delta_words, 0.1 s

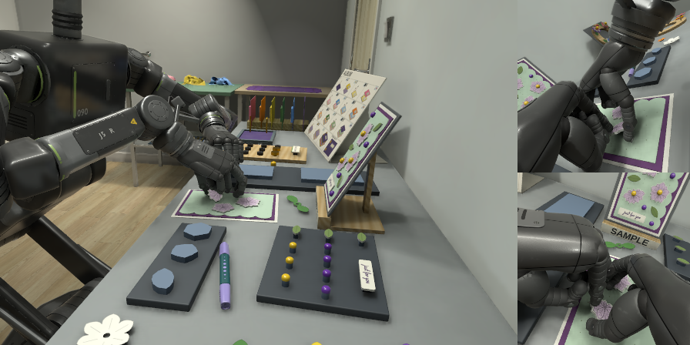R -73 303 765, 13 92 36, 98 -7 -16, 50, tips 15 14 125, 24 79 125, 7 79 125, -10 40 66, -21 39 59. L -82 283 780, 7 87 -49, -46 47 75, 0, tips 21 -44 80, 17 -48 124, 7 -44 74, -10 -40 66, -22 -39 60. Base. Camera 325, 1 32 95, 100 -3 0

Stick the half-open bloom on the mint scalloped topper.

R right 0 ccw 2 close 1t500500500i500500500m500500500r500500500l500500500 L up 1 ccw 1t500500500i500501500m500500500r500501501l500500500 B500500500
